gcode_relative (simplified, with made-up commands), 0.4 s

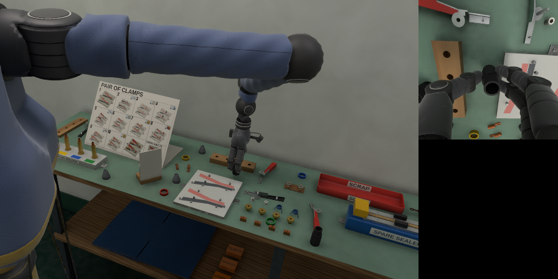R 431 -792 62, -2 3 -100, -86 51 4, 20, tips 0 -21 177, 15 22 178, -15 23 178. Base. Camera -735 -443 863, 85 -16 -49, -16 -99 6

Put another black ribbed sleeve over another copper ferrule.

G91 G1 X-0.5 Y-0.1 Z1.8 A0.0 B0.0 C0.0 S5.3
